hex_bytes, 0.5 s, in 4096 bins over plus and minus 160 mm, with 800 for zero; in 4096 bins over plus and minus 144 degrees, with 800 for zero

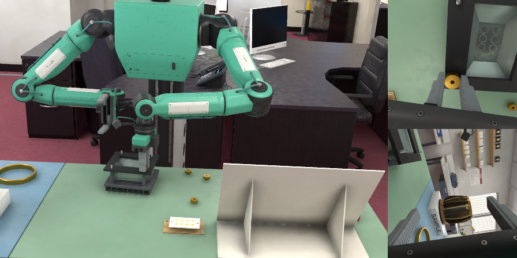R -320 625 1741, -13 0 -99, 0 -100 0, 110. L -135 702 1489, 0 100 0, 24 0 97, 23. Base. Camera 805, 1 35 93, 100 -4 0

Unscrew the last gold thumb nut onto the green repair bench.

8008008008008008000008008018008047FE7E1FFF800800800
